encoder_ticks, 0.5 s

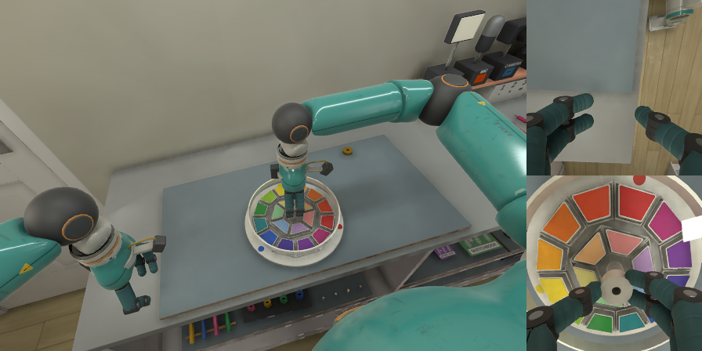R joints 115 47 -70 108 96 -93 -74, 448 -32 87, -2 1 -100, -94 34 2, 21, tips 0 -19 145, 12 18 146, -12 20 146. L joints 124 106 -86 133 -74 85 -135, 378 314 119, 0 0 -100, -99 14 0, 41, tips 0 30 145, 12 -29 146, -12 -29 146. Torso joints 360. Base. Camera 117 127 591, 65 -19 -73, -37 -93 -9
3355,2588,1252,3276,3136,989,1208,21,0,-19,145,12,18,146,-12,20,146,3454,3250,1069,3558,1202,3016,515,41,0,30,145,12,-29,146,-12,-29,146,360,0,0,2048

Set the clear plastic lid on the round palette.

3334,2584,1228,3279,3109,1016,1207,6,0,3,135,12,2,140,-12,1,139,3450,3248,1066,3559,1199,3012,515,41,0,30,145,12,-29,146,-12,-29,146,362,0,0,2048
